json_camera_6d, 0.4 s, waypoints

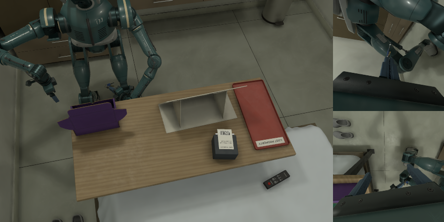R -633 -102 1677, 3 45 89, -44 -79 42, 100. L -374 -151 2019, -71 -45 54, 15 65 74, 1. Base. Camera 2283, 4 -50 -86
{"right": {"position": [-0.633, -0.102, 1.677], "rotation": [-0.895, 0.409, -0.175, -0.444, -0.793, 0.417], "gripper": 0.100}, "left": {"position": [-0.374, -0.151, 2.019], "rotation": [0.689, -0.610, 0.391, 0.152, 0.650, 0.745], "gripper": 0.001}, "base": [0.000, 0.000, 0.000]}

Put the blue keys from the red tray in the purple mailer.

{"right": {"position": [-0.633, -0.103, 1.677], "rotation": [-0.896, 0.409, -0.176, -0.444, -0.794, 0.416], "gripper": 0.100}, "left": {"position": [-0.337, -0.141, 1.991], "rotation": [0.344, -0.805, 0.483, 0.362, 0.589, 0.723], "gripper": 0.003}, "base": [0.000, 0.000, 0.000]}
